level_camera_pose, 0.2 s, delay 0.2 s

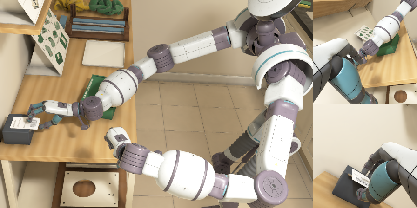R -394 1159 1298, -71 71 -4, -71 -71 -4, 39, tips 22 28 153, 30 88 154, 6 88 154. L -43 1045 1052, -19 91 37, 43 42 -80, 68, tips 21 2 153, 22 -118 154, 9 -54 93. Base. Camera 1246, 7 61 79, 99 -11 0
R402790574429571496429429496039t500500500i500500500m500500500 L489761513481591537543542420068t500500500i500500500m500500500 B500500500

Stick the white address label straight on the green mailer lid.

R402790574429571496429429496029t500505500i500494500m500494500
